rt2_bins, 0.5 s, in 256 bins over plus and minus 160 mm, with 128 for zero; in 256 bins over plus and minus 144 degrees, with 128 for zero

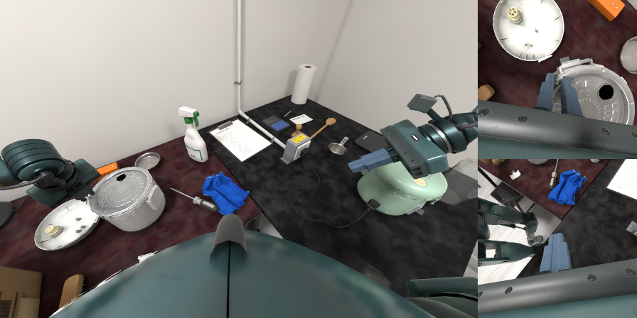R 336 -287 296, 11 70 -71, 99 -17 -1, 0. L 363 428 174, 21 33 -92, 85 -53 0, 12. Base. Head -2 47. Camera 109 -4 581, 68 -3 -74, -4 -100 0

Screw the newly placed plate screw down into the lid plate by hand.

0 128 128 128 128 128 128 248 128 128 127 115 136 127 227 128 128 128 128 128
